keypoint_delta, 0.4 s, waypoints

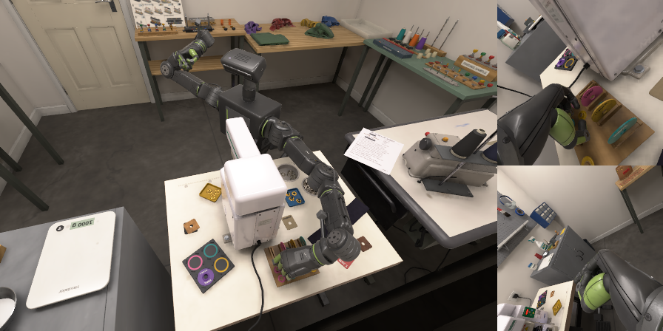R -252 446 1007, 23 24 -94, -97 16 -20, 0, tips 21 44 80, 17 48 125, 6 44 74, -10 40 66, -22 39 60. L 159 745 253, -1 100 2, 100 1 8, 13, tips 17 -27 107, 18 -66 108, 6 -44 74, -10 -40 66, -21 -39 60. Base. Camera 1515, 3 73 68, 100 -4 0

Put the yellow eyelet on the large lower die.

R500500501500500500500500500t500500500i500500500m500500501r500500500l500500500 L500513501495500498503500499t500500499i500500500m500500499r500500500l500500500 B500500500
